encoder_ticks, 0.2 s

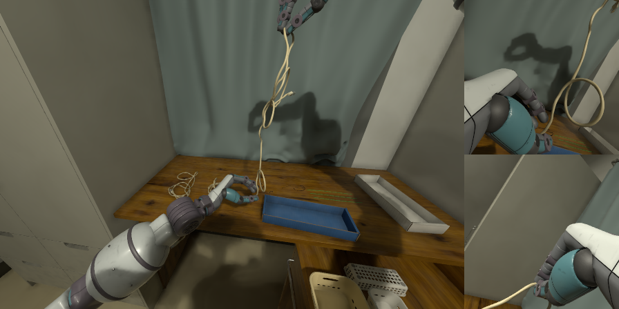R joints 139 37 -66 83 127 -58 -19, 720 12 752, 15 55 -82, 21 79 57, 0, tips 20 49 153, 25 63 155, 6 61 153. L joints 46 40 -24 127 31 -31 78, 693 57 258, 32 -89 -34, -92 -20 -34, 20, tips 21 -38 153, 30 -78 155, 6 -78 155. Torso joints 410. Base. Head 14 26. Camera 234 23 633, 87 22 -44, 24 -97 0
3628,2466,1299,2993,3498,1386,1826,0,20,49,153,25,63,155,6,61,153,2570,2504,1773,3491,2401,1692,2936,20,21,-38,153,30,-78,155,6,-78,155,410,0,0,2048,2209,2342

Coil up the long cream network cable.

3628,2466,1299,2993,3498,1386,1826,0,24,73,143,28,45,147,7,57,150,2570,2504,1772,3491,2401,1692,2936,12,21,-42,153,30,-73,155,6,-73,155,410,0,0,2048,2209,2342
